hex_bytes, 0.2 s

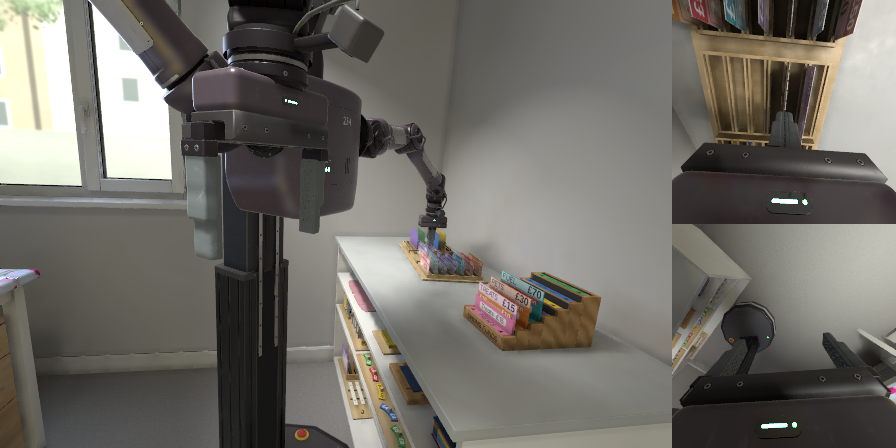R -58 63 286, 0 100 0, -55 0 -84, 110. L 427 337 1394, 0 100 0, -100 0 3, 0. Base. Camera 1198, 1 19 98, 100 -4 0

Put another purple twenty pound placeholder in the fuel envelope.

8008008008008008000008018017FA800800800FFF800800800
